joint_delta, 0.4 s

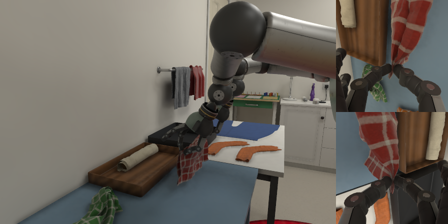R joints 95 29 -95 113 -83 -27 173, 575 -99 165, 50 0 -87, 87 0 50, 0, tips 0 -9 146, 23 78 145, 0 9 148, -23 89 140. L joints 107 35 -109 117 -70 -23 171, 577 143 166, 51 0 -86, -86 0 -51, 0, tips 0 11 146, 23 -78 145, 0 -7 148, -23 -77 145. Torso joints 697. Camera 283 869 448, 43 -88 -19, -90 -44 0

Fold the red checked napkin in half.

R500500500500500500500499t500513493i500501500m500480489r500500499 Lt500487494i500499500m500520490r500500500
